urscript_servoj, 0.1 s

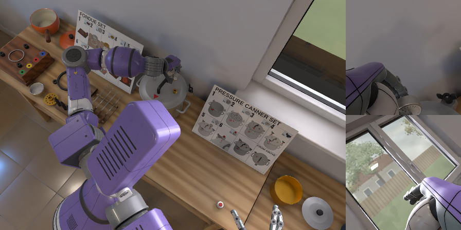R joints 30 35 57 139 -92 74 -111, 359 -301 512, 51 86 -7, 84 -47 27, 96, tips 15 -12 123, 21 106 124, 4 106 125, -13 107 122. L joints 127 75 -103 117 55 -71 71, 516 343 293, 13 2 -99, -92 -37 -12, 13, tips 15 -33 123, 23 -61 125, 6 -61 124, -10 -43 56. Torso joints 474. Base. Camera 73 -234 1335, 28 35 -90, 84 -55 5
servoj([0.5207, 0.6035, 0.9944, 2.4321, -1.5997, 1.2899, -1.9378]) # right
rq_move(0) # right
set_thumb([0.015, -0.012, 0.123]) # right
set_index([0.021, 0.106, 0.124]) # right
set_middle([0.004, 0.106, 0.125]) # right
set_ring([-0.013, 0.107, 0.122]) # right
servoj([2.2110, 1.3088, -1.7901, 2.0503, 0.9518, -1.2468, 1.2427]) # left
rq_move(221) # left
set_thumb([0.015, -0.033, 0.123]) # left
set_index([0.023, -0.061, 0.125]) # left
set_middle([0.006, -0.061, 0.124]) # left
set_ring([-0.010, -0.043, 0.056]) # left
set_torso([0.474])
set_base([0.000, 0.000, 0.0000])

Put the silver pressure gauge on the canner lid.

servoj([0.5201, 0.6021, 0.9955, 2.4337, -1.5985, 1.2903, -1.9378]) # right
servoj([2.2245, 1.2329, -1.8442, 2.0434, 1.0003, -1.2822, 1.2939]) # left
rq_move(254) # left
set_thumb([0.017, -0.050, 0.118]) # left
set_index([0.023, -0.052, 0.122]) # left
set_middle([0.006, -0.053, 0.121]) # left
